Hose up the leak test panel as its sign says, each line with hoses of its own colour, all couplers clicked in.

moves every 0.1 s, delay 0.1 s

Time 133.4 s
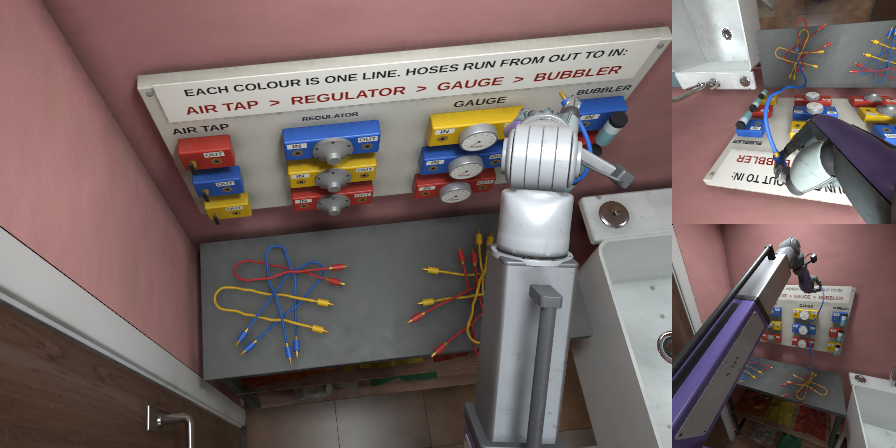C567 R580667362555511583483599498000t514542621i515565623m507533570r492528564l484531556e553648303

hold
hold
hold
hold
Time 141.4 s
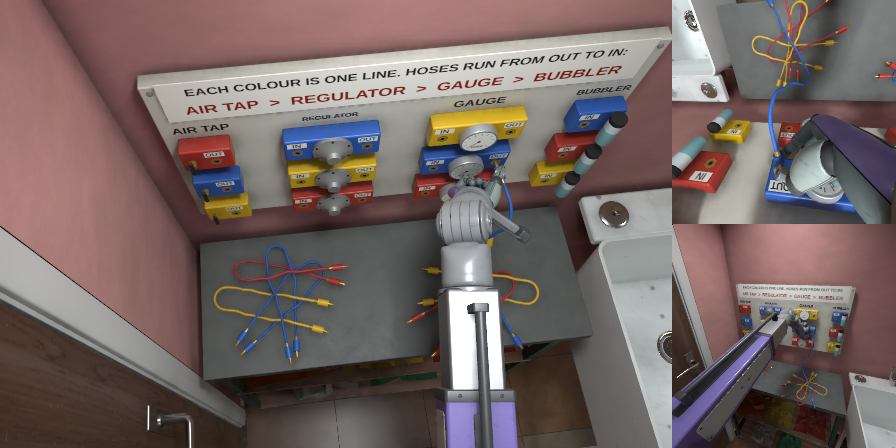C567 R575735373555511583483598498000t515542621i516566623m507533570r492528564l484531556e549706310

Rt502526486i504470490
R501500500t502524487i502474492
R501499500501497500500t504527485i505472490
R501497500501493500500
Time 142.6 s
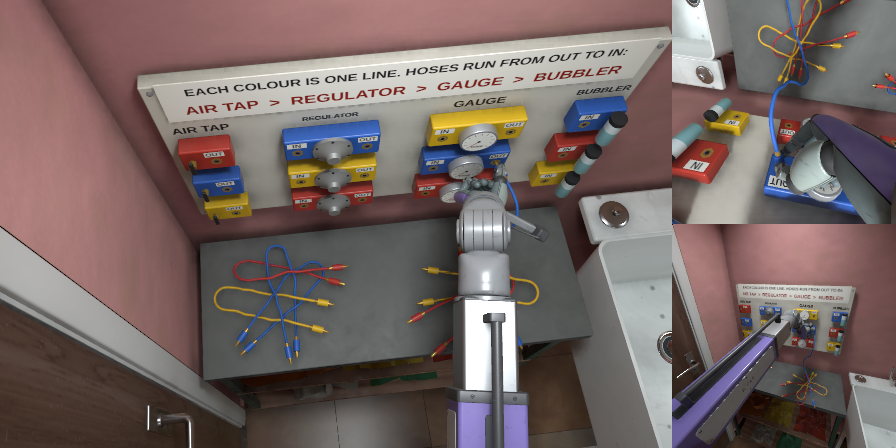C567 R575734374542510590483599497000t514545620i516567623m507533570r492528564l484531556e554706307

hold
hold
hold
R496497504
R494497502
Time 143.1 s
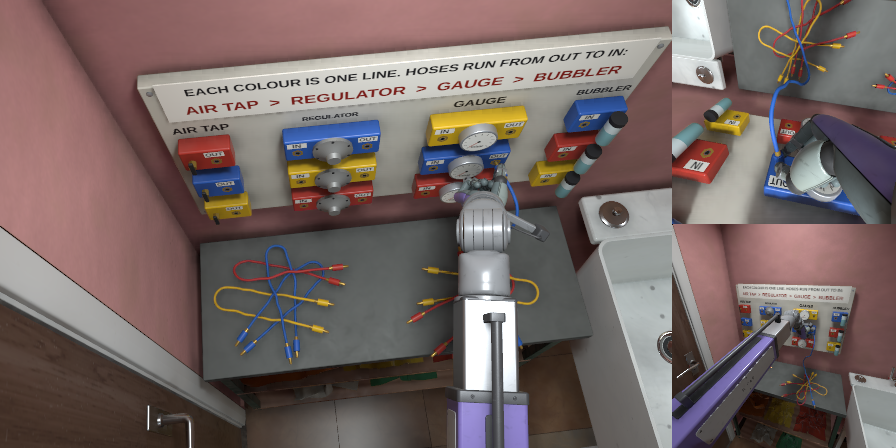C567 R575734374542510590483599497000t514545620i516567623m507533570r492528564l484531556e554706307

R494497503
R495497505
R498497505
R501498503
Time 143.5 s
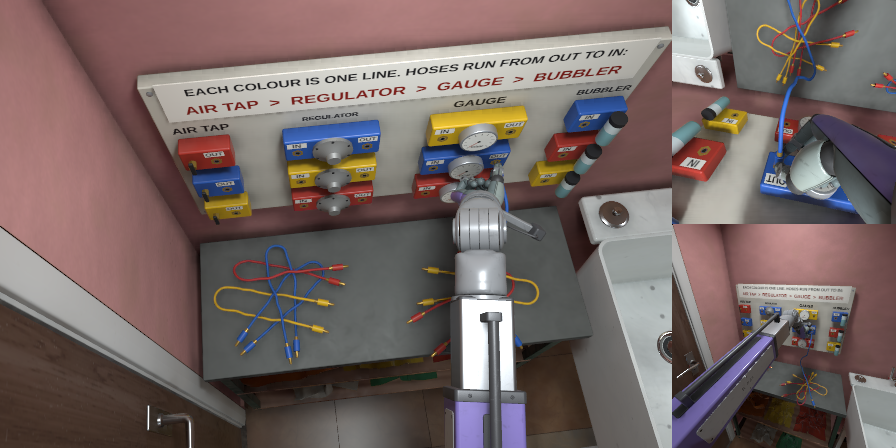C567 R573734375542510590483599497000t514545620i516567623m507533570r492528564l484531556e553706307

Rt503522488
hold
R501498502
hold
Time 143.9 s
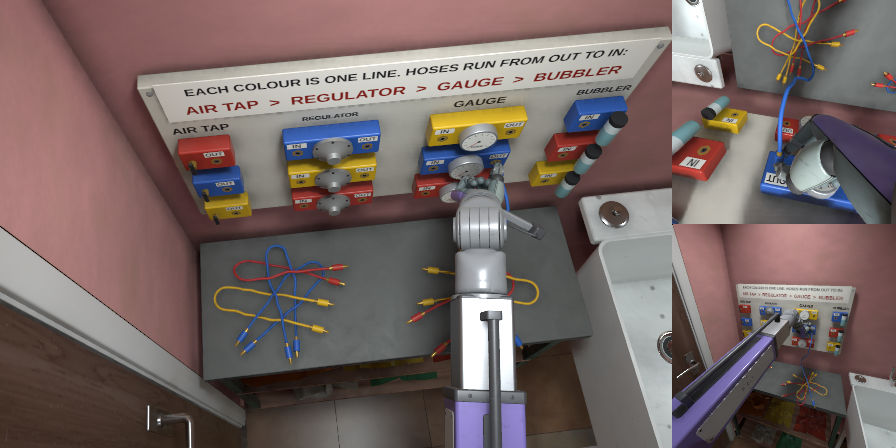C567 R574734375542510590483599497000t514545620i516567623m507533570r492528564l484531556e553706307

hold
hold
hold
hold
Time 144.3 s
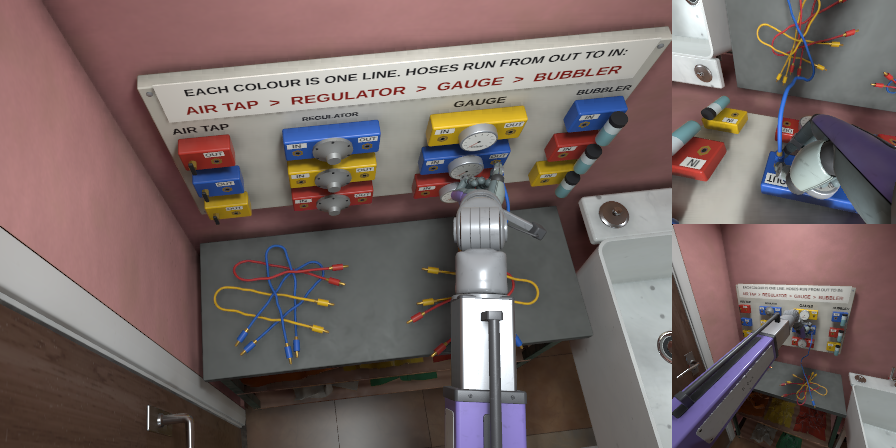C567 R574734375542510590483599497000t514545620i515567623m507533570r492528564l484531556e553706307

R500499501t501511495i502484497r500500499l500500501
R500499500t501500500i500499500r500500501l500500501
R501499500t500499500i500501500r499500500l501500500
R501499499r500500499l501500500
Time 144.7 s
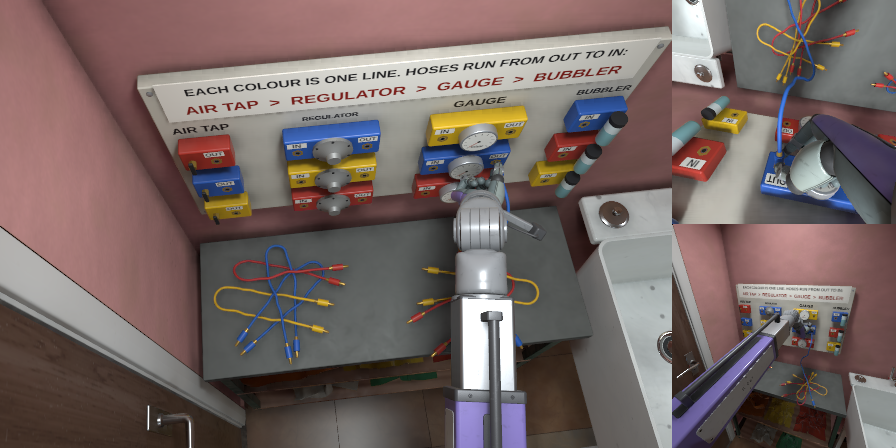C567 R574734375541509591483599498000t514544621i515567623m507533570r492528564l483531556e553706307

R502502495500501500500t500500499i500501500r500500499
R503504490500502500500t500499500m500500501r501500500l500500501
R503505487500502500500t500495500i500503500r500500501
R503505488500502500500
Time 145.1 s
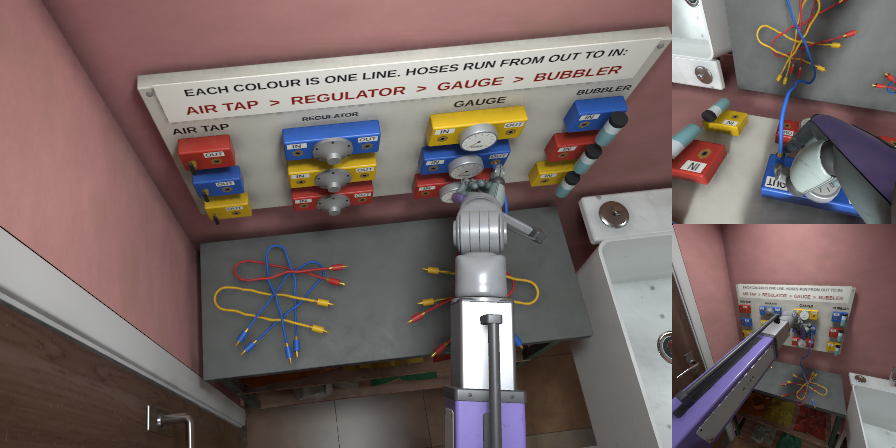C567 R574735373542509590483599498000t514542621i515570623m507533571r492528565l484531556e553707305

R502503492t501497499i500502500
Ri500499500r500500499
Rt501501500i500498500
Rt501496501i500497500m500501507r499501505l499501504
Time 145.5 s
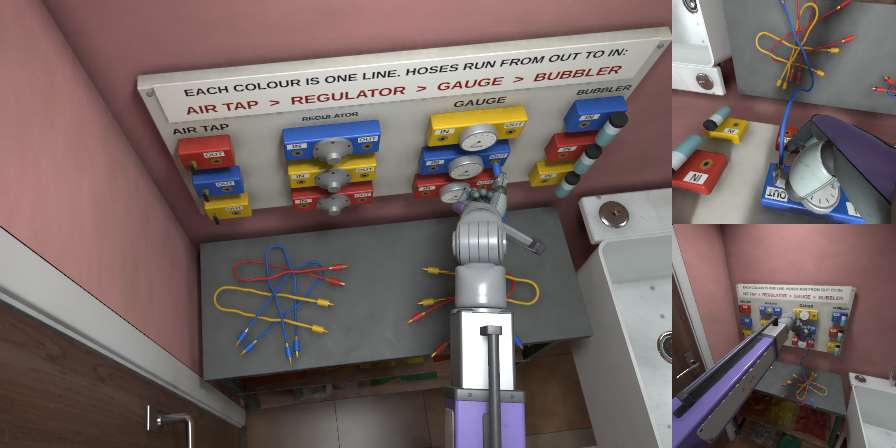C567 R575737370544509589483599498000t514537620i515572623m507533571r492528566l483531556e553708303

Rt501493502i500497500m500502506r499501506l499500506
Rt500499501i500494499m500503514r499503511l499501514
Rt500503501i500493499
Ri500496499
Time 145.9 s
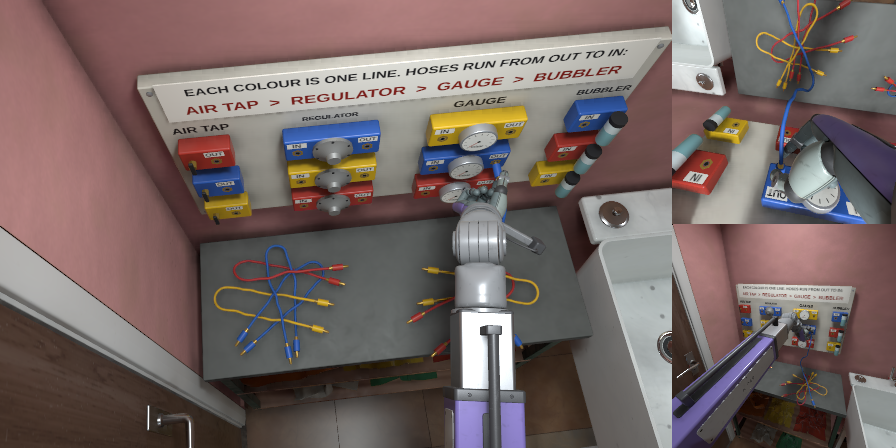C567 R575737370544509589483599498003t515533622i516567623m507535579r491530573l482532563e553708303

Rt500504500i500499500
Rt500504500
Rt500504500i500501501
Rt500505500i500499500
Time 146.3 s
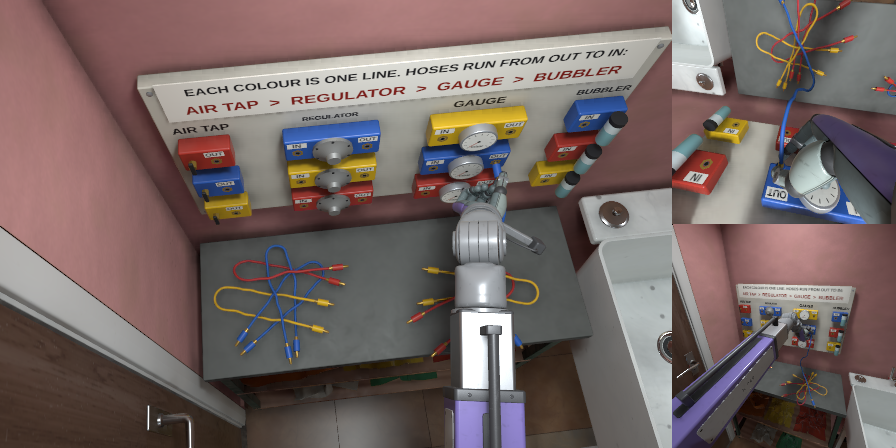C567 R575737370544509589483599498000t515538622i516564622m507536587r491532578l482532570e553708303

Rt500500499i501496499
Ri501495499
hold
Rt500507498i499501500m500500499
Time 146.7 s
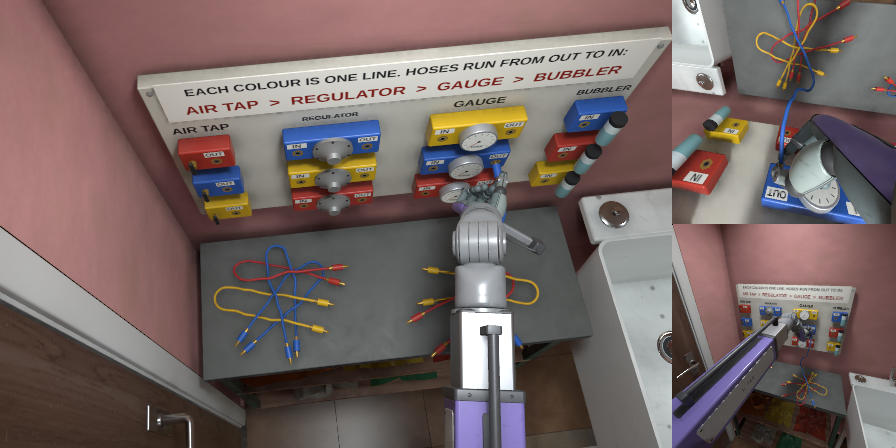C567 R575737370544509589483599498000t515538622i516561622m507536587r491532578l482532570e553708303

Rt501513495i500495499m500498496r500499496l501499497
Rt501513495i501493498m500498496l502499496
Rm500498496r500499496
Rm500498496r500499496l502500496
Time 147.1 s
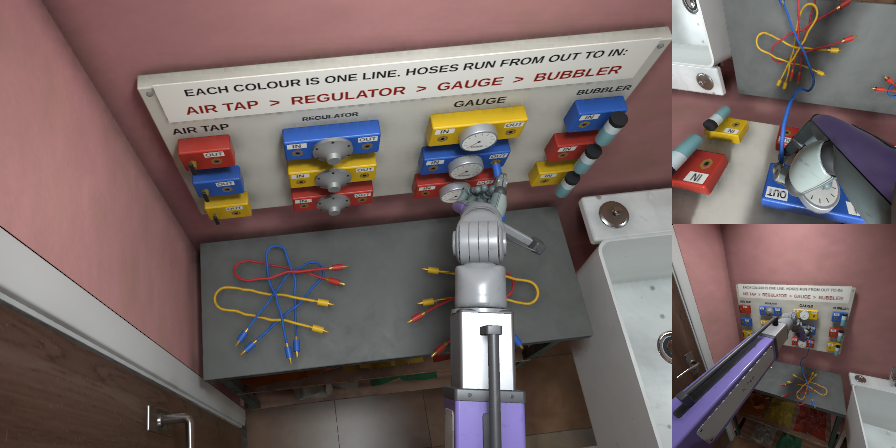C567 R575737370544509589483599498000t516541621i516561622m506536585r491531576l483531567e553708303

Ri501494499m500498496r500499496l501499496
Rm500498496r500499496l501499496
Rm500498496r500499496l501499496
Rt500513496i501491498m500499496r500499496
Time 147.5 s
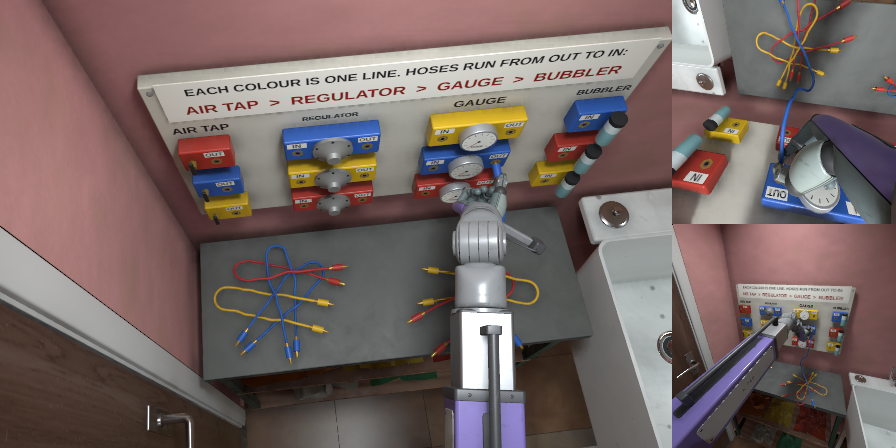C567 R575737370544509589483599498000t516541621i516561622m506535582r491530572l484530562e553708303

R500498500m500499496r500499496l500500497
R500497501t501514496i502491498m500499496r500499496
R500496503i502490497m501499496r500500496
R500497505t501516493i502487496m501499496r500500496l500501499
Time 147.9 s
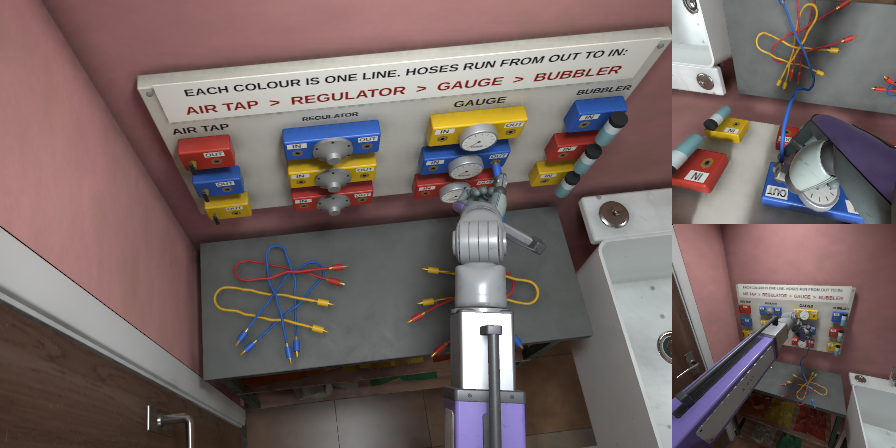C567 R575736370544509589483599498000t516543622i517561622m506535579r492528567l483530558e553708303

R499497508t501518492i502483495m501499496
R499497510t501520491i502480494m500499496r500500497
R500497511t502522489i503477492m500499496
R501497511t502524488i504474491m500499496
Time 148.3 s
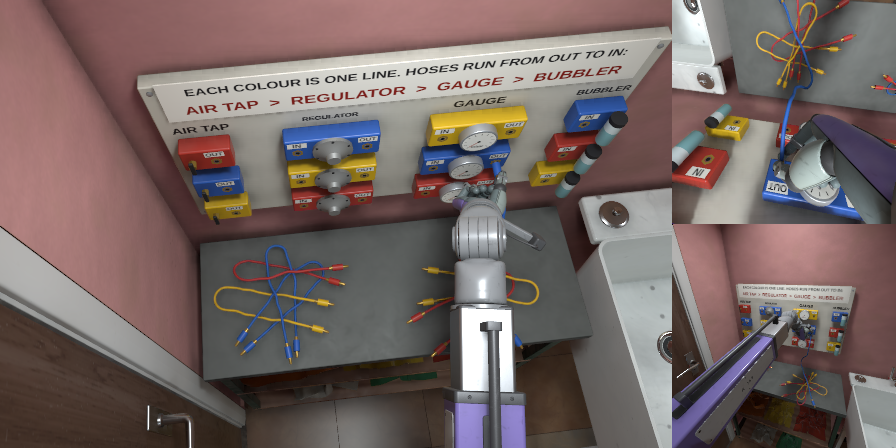C567 R575735371544509589483599498000t516545621i516562622m506535577r492528565l483531557e553707304

R500497510t502525486i504473490m500499496
Rm500499496
R498500509501500500500
Rt501523487m501499497
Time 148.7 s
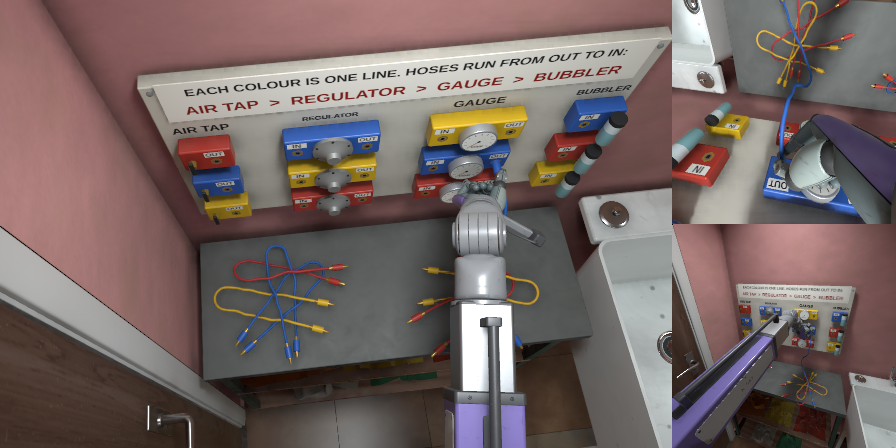C567 R575734372544510589483599497000t518546621i519563623m506534573r492528565l483531557e553706306

R499501508m501499497
hold
hold
hold
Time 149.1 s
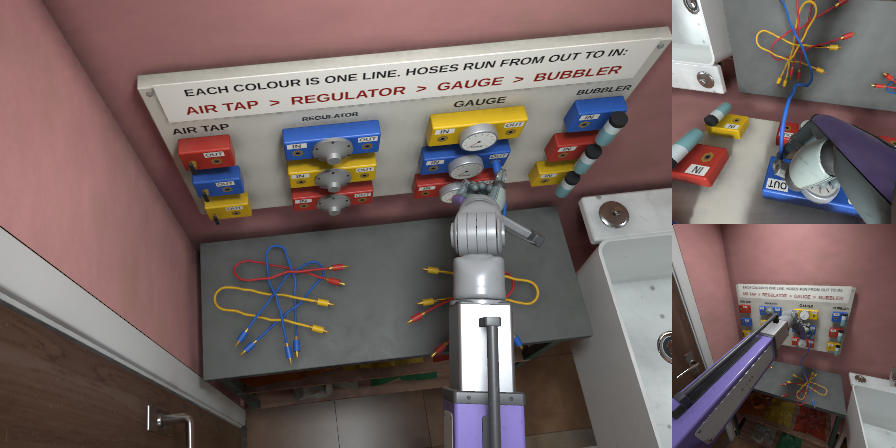C567 R574735372545510589483599498000t518546621i519563623m507534572r492528565l483531557e552706306

hold
hold
R500500504
R501500500
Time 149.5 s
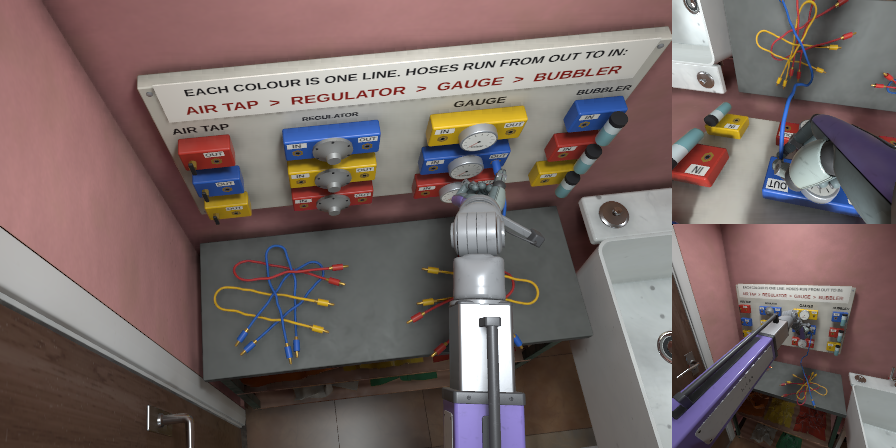C567 R574735372545510589483599498000t518546621i519563623m507534572r492528565l483531557e552707306

R501500497
R501500494
R501500494
hold
